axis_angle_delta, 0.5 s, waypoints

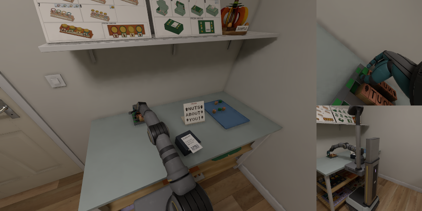R 759 66 40, 19 16 -97, 98 1 19, 16, tips 14 20 104, 13 59 105, 6 38 52. Base. Camera 21 128 676, 74 -28 -62, -36 -93 0

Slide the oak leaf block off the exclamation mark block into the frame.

position: -7.3 -2.6 5.3; rotation: -0.47 0.65 -0.60 14.2; gripper: 1.8; thumb: -0.1 -0.2 0.0; index: 0.0 0.1 0.0; middle: 0.0 -0.1 0.7
base: 0.0 0.0 0.0
